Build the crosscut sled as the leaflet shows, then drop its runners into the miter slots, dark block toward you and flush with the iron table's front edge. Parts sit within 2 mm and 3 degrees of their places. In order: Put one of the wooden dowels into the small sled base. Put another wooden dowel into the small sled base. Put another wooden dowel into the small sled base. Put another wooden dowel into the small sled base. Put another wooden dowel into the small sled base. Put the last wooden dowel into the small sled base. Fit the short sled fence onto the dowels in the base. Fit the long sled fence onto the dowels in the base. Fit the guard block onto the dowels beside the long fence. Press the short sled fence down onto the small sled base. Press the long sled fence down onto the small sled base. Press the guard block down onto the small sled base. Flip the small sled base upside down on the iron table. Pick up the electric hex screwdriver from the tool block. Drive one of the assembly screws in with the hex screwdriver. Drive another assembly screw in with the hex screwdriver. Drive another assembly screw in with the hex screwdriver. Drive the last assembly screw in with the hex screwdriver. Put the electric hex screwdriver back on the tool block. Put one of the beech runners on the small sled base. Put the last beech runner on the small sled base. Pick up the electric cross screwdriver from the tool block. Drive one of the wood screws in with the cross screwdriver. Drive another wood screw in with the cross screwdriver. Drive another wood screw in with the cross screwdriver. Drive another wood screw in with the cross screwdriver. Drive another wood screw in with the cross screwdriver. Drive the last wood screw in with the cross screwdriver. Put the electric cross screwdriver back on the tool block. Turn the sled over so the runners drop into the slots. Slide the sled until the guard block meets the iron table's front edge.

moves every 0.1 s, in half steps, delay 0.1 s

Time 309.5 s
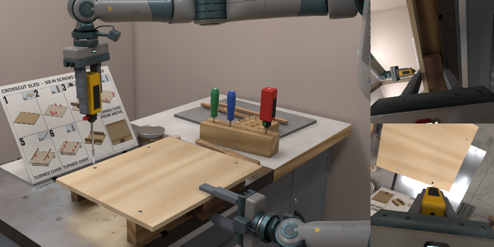C519 R440594556502600498451500413042e520526584 L514642525427500568500600500059e637614447

R503496499
hold
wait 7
R505500494
R508506488
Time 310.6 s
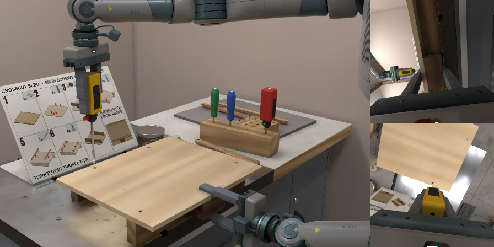C519 R440594556502600498451500413042e520526584 L514642525427500568500600500059e637614447

R508512488
R508516493
R506520496
R505526498
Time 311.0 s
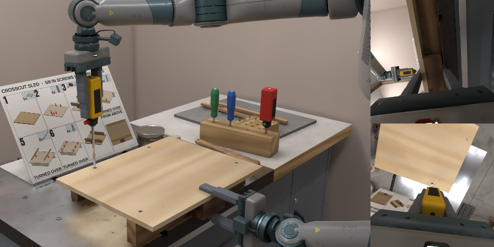C519 R441597555502600498451500413042e520528584 L514642525427500568500600500060e637614447

R504526497
R503522499
R503512499
hold
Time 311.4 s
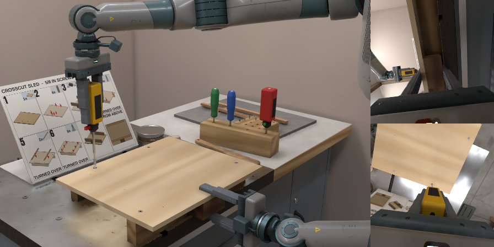C519 R441601555502600498451499413042e520530583 L514642525427500568500600500059e637614447

hold
hold
hold
R503512499
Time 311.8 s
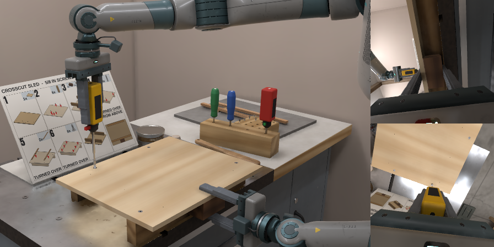C519 R441601555502600499452500413042e520530583 L514642525427500568500600500059e637615447

R504512497
R504514497
R504514497500502500500
hold
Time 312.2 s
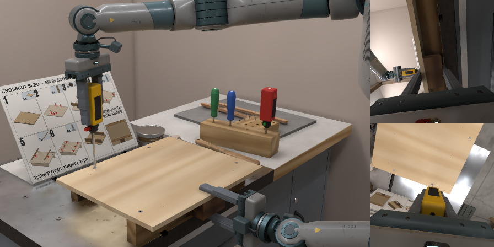C519 R441601555502600499452500412042e520530582 L514642525427500568500600500059e637615447

R503514499
hold
R503514499
hold
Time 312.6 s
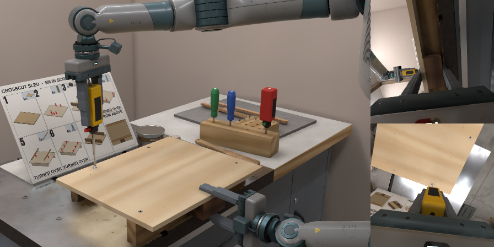C519 R441602555502600499452500412042e520530582 L514642525427500568500600500059e637615447

R505514498
hold
R503514499
R503514499
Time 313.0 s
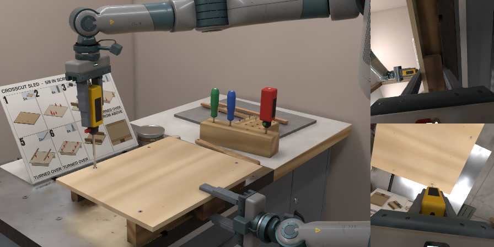C519 R441603555502600499452500412042e520531582 L514642525427500568500600500059e637615447

R503514499
hold
R503514499
R503514499
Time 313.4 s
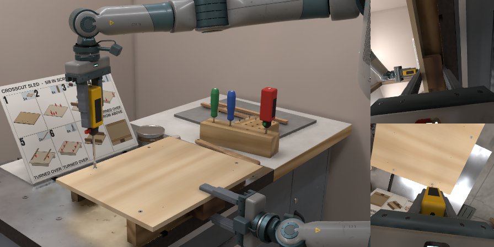C519 R441603555502600499453500412042e520531582 L514642525427500568500600500059e637615446

R503514499
R503514499
R503514499
R503516499
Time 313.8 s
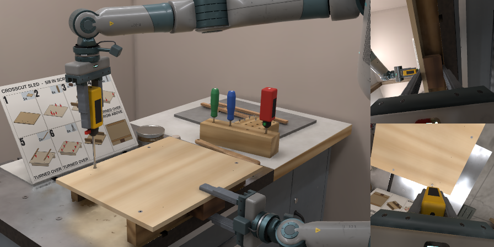C519 R441604555502600499453500412042e520531581 L514642525427500568500600500059e637615446

hold
R503516499
R503516499
R503516499
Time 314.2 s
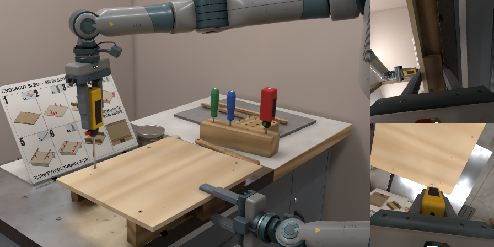C519 R441604555502600499453500412042e520532581 L514642524427500568500600500059e637615446

R503516499
R503516499
R503516499
R503518499
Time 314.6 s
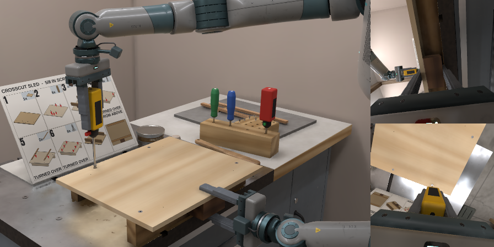C519 R441605555502600499453500412042e520532581 L514642524427500568500600500059e637615447

hold
R503518499
hold
R503518499
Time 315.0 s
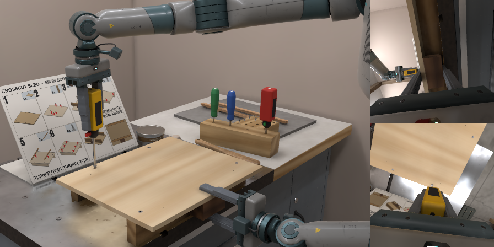C519 R441605555502600499453500412042e520532581 L514642524427500568500600500059e637615447

R503518499
R503518499
R503518499
R503518499
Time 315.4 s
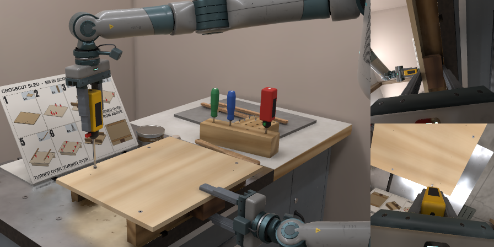C519 R441606555502600499454500411042e520532581 L514642524427500568500600500059e637615447

R503518499
R503520499
hold
hold
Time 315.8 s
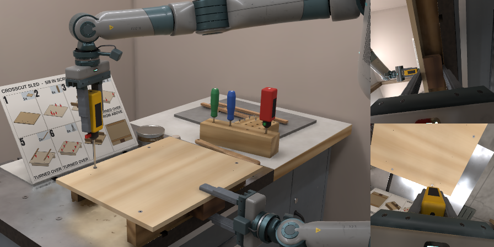C519 R441606555502600499454501411042e520533580 L514642524427500568500600500059e637615447

hold
hold
hold
hold
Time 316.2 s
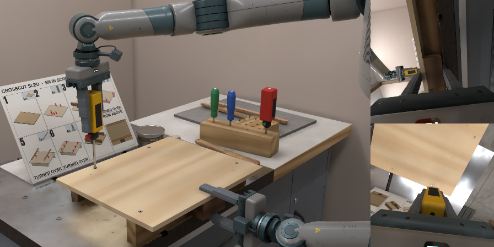C519 R441606555502600499455501411042e520533580 L514642524427500568500600500059e637615446

R504516500499536502500
R504516500499566502500
R504516502497604501500
R502516501497632501500
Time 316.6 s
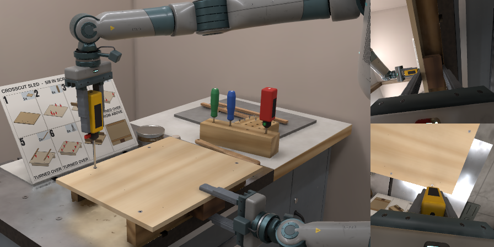C519 R441606555502600500440501420042e520533581 L514642524427500568500600500059e637615446

R502516501497650501500
R503516499500654500500
R504516500497650501500
R504516502497654501500
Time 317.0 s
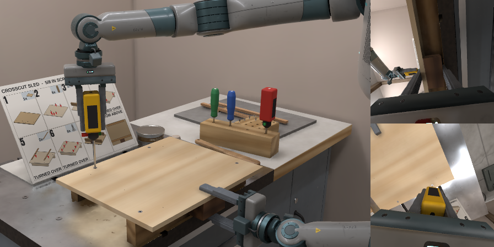C519 R441607554500600499401500486042e521534583 L514642524427500568500600500059e637615446

R504516502497654501500e508528506
R504516500497652501500
R504514500500650500500
R504514500497654501500
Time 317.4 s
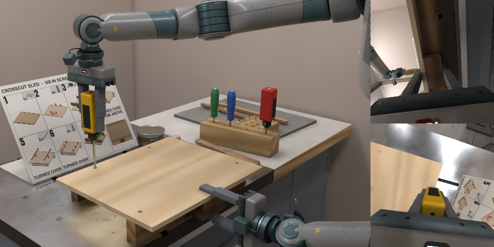C519 R441607555498600499423499564042e522536584 L514642524427500568500600500059e637615446

R503514499497654501500
R503514499497650501500
R503514499498652499500
R503514499497654501500
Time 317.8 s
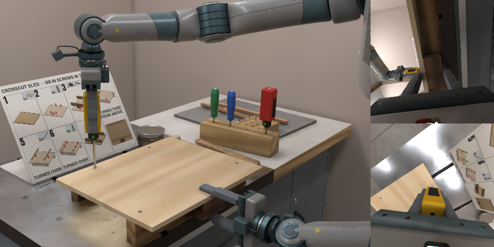C519 R441607555497600501496499600042e522538584 L514642524427500568500600500059e637615446

R503514499497646501500
R504514500497632501500
R503514499497614501500
R503514499497596501500
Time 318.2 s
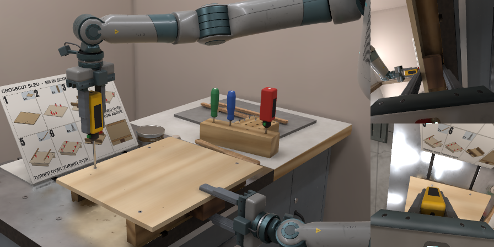C519 R441607555498600503565499576042e522539583 L514642524427500568500600500060e637615446

R502514501497568501500
hold
hold
hold
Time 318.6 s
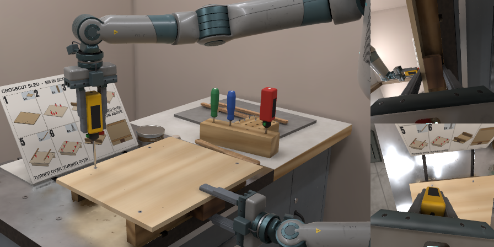C519 R441607555499600503583499556042e522540582 L514642524427500568500600500060e637615446

hold
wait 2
R503512499497504501500 L500496504500500500515
R503512499497490501500 L500496504500500500510
R503504499497490501500
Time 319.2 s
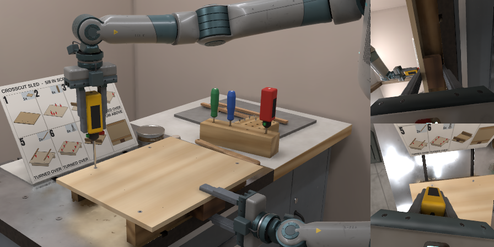C519 R441607555499600503583499556042e522540582 L514642524427500568500600500072e637615447

R503496499
R503484499
R506468501e499492506
R526432515500498500500e510486538
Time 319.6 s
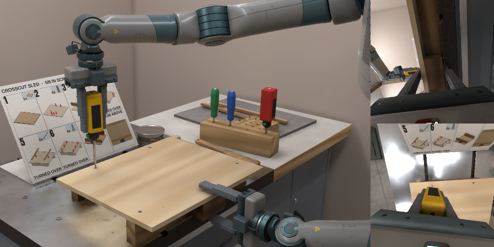C519 R441607555499600502581500559042e522540583 L514642525427500568500600500070e637615447

R555406532 L505498498
R590420557500494500500
R616450576498494499500
R631482586499492497500e581510646
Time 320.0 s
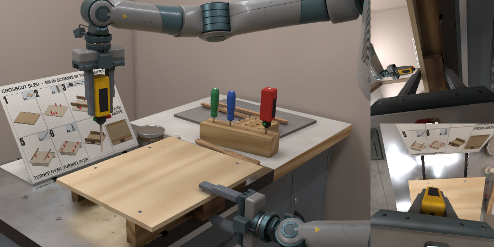C519 R448594559497600502580501560042e526538595 L514642524427500568500600500070e637614447

R637494589499494497500e590506642
R636498586500494496500e594494633
R637498584499494497500e602482627
R637496584499492497500e605482616
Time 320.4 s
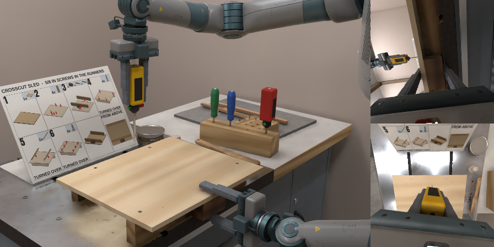C519 R470593575497600502577501564042e541540620 L514642525427500568500600500070e637614447

R638496585499494497500e614486607
R638498587499494497500e620492596
R636498586499494497500e627486591
R636496586499492497500
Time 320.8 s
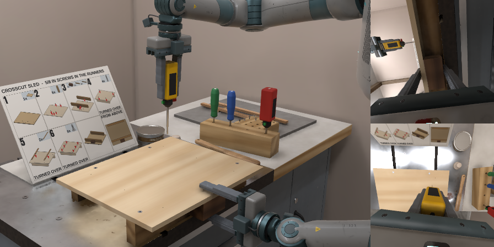C519 R493593590497600502575501567042e561537640 L514642525427500568500600500070e637614447

R637496584
R637496584499494497500
R637496584501494498500
R636496586501492498500
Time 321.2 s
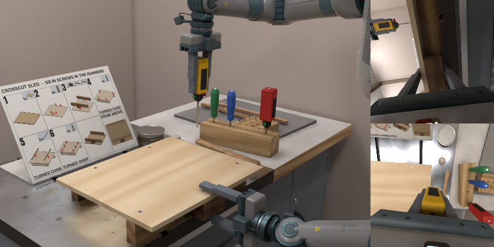C519 R516593605497600501572501569042e585534654 L514642525427500568500600500070e637615446

R634496585501492498500
R629496590501492498500
R626498592501494498500
R618512595501494498500
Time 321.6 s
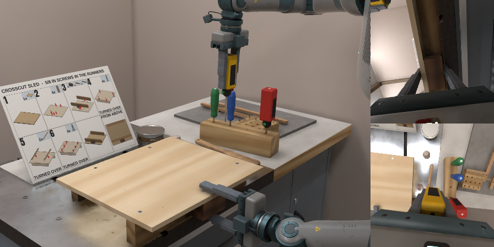C519 R539593621498600502568501573042e614526662 L514642525427500568500600500070e637615446

R603526590
R570538565500496500500
R537540534
R513528509
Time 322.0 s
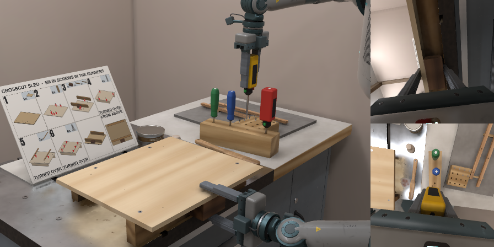C519 R557597636498600501566500575042e637515662 L514642525427500568500600500070e637615446

hold
hold
hold
hold
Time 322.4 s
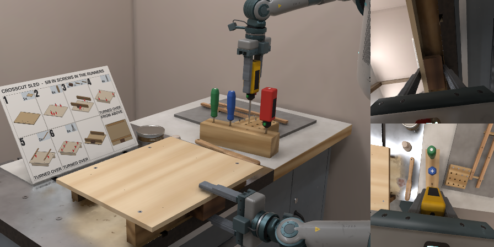C519 R558601638498600501566500575042e638514662 L514642525427500568500600500070e637615446

hold
hold
R498496495
hold
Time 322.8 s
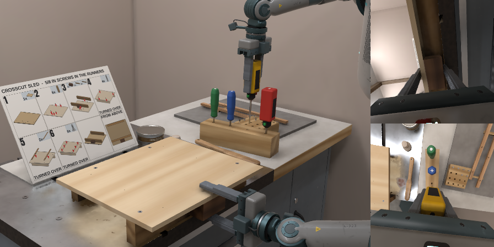C519 R559601638498600501566500575042e639514662 L514642525427500568500600500070e637615446

hold
hold
hold
R498510499
R496524500
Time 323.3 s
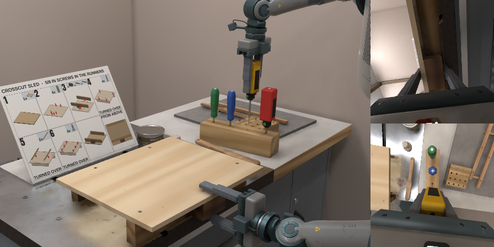C519 R558601638498600501566500575042e638515662 L514642525427500568500600500070e637615446

R496534498
R498532499
R501526498
R502520496
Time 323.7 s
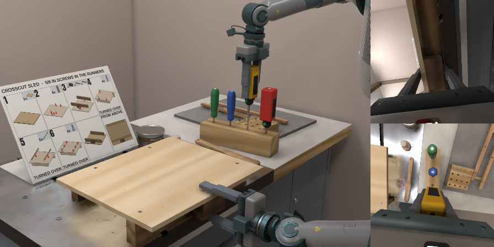C519 R557607638498600501566500575042e636516662 L514642525427500568500600500070e637615446

hold
hold
hold
hold
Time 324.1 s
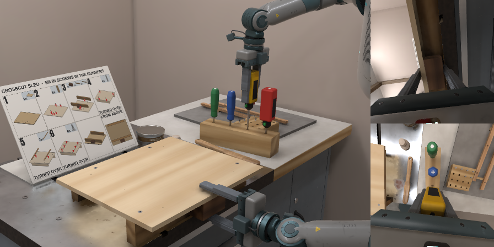C519 R557610638498600502566500575042e636517662 L514642525427500568500600500070e637615446

R502516496
R502538496
R502554496
R499554497
R501560498
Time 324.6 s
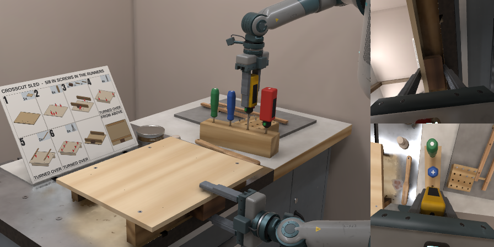C519 R557613638498600502566500575041e634519662 L514642525427500568500600500070e637615446

R499544497
R500516496
hold
hold
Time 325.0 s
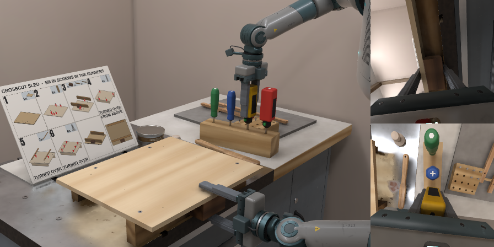C519 R557623638499600501566500575042e632522662 L514642525427500568500600500070e637615446

hold
hold
hold
R500498496498500499524
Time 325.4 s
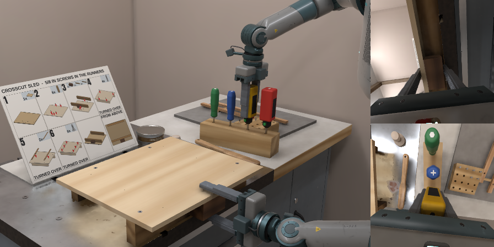C519 R557623638498600502566499575042e632522662 L514642525427500568500600500070e637615446

hold
hold
hold
R503492499
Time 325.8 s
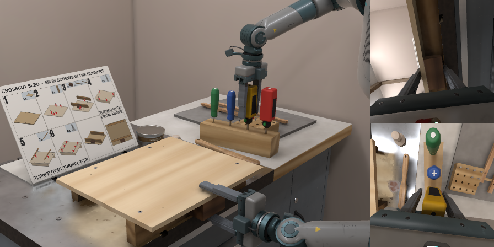C519 R557622638499600502566500575066e632522662 L514642525427500568500600500070e637615446

R504466497
R504436497
R502414496
R502406496
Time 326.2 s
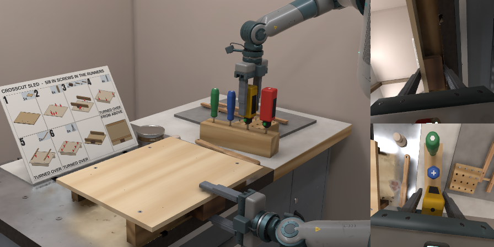C519 R557618638499600501566500575066e633520662 L514642525427500568500600500070e637615446

R502406496
R503408499500500500500
R501420498
R502432501500500500472
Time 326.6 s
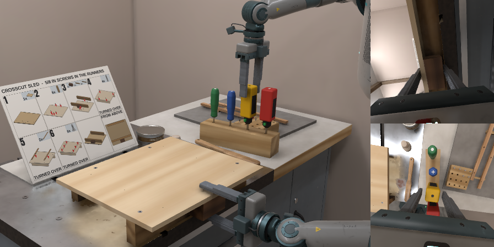C519 R557602638498600502566500575066e637515662 L514642525427500568500600500070e637615446

R502444514
R501452534500502500500
R499466578502502501500
R501482617504504502500
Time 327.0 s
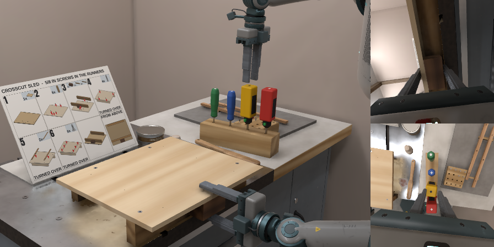C519 R557592640498600502566500575038e639513662 L514642525427500568500600500070e637615446

R502494647
R502500656503504504500
R500512657503504504500
R500528655504504504500
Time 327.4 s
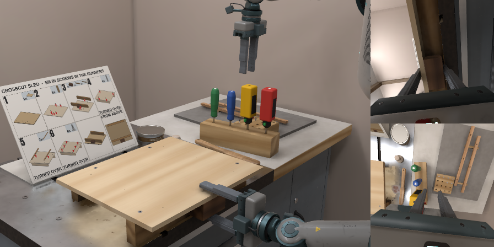C519 R557590663497600502567500574038e643510661 L514642525427500568500600500070e637615446

R500554643505504503500
R501576635507504504500
R499596623507504504500
R501606617507504504500
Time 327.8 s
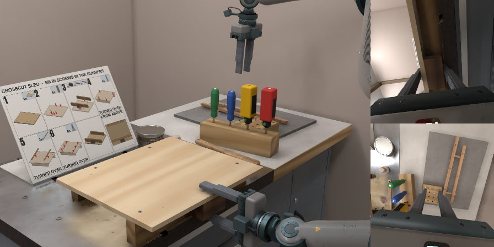C519 R556598689496600503569501572038e639513662 L514642525427500568500600500070e637615446

R500610612507504504500
R502610608e430560501
R501604592505502503500
R500592572505502503500
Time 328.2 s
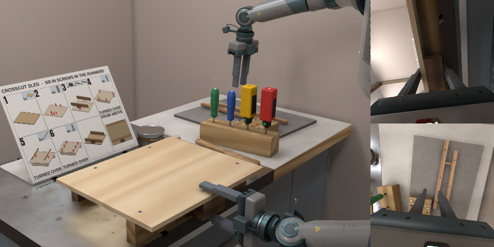C519 R556617709494600505571501570038e629523662 L514642525427500568500600500070e637615446

R500574540
R503558517
R503534504
hold
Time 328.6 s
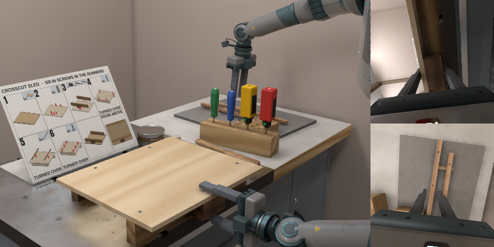C519 R556631719493600506572501570038e620531662 L514642525427500568500600500070e637614446

R502502496
hold
hold
hold
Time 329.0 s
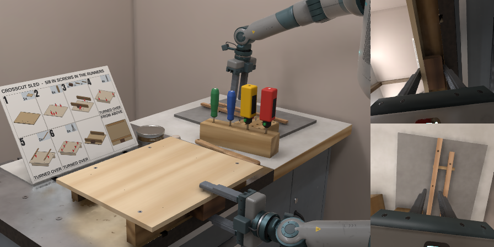C519 R556633719493599507572500570038e619532661 L514642525427500568500600500070e637614446

R504520496
R507542495
R508556493
R504552496
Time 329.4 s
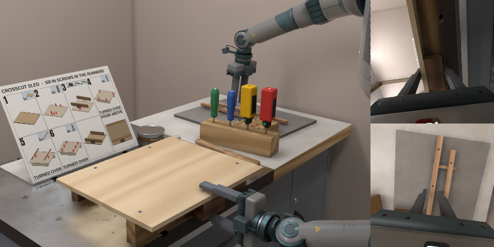C519 R557638718493599507572500570038e619534661 L514642525427500568500600500070e637614447

R504544497
R502538496
R502526496
hold
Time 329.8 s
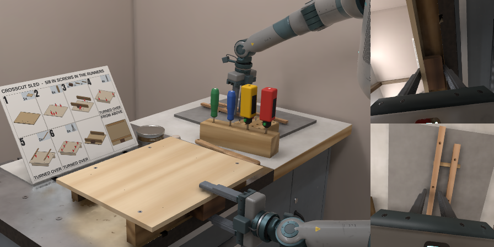C519 R557646718493600507572500570038e616539660 L514642525427500568500600500070e637614446

hold
hold
R504496497500500500483
hold
hold
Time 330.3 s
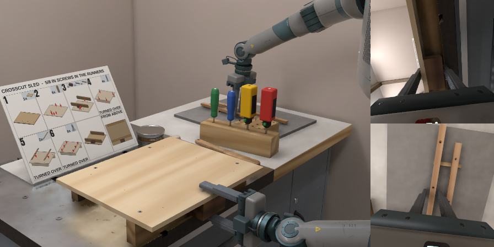C519 R557647718493599507572500570025e615540659 L514642525427500568500600500070e637614446

hold
R501496498502500501479
hold
hold
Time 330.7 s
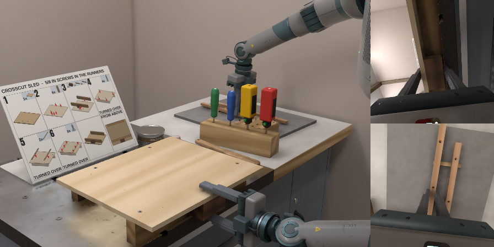C519 R557647718493599507572500570017e615540659 L514642525427500568500600500070e637614447

hold
R502478496500500500500
R502458496
R502442496
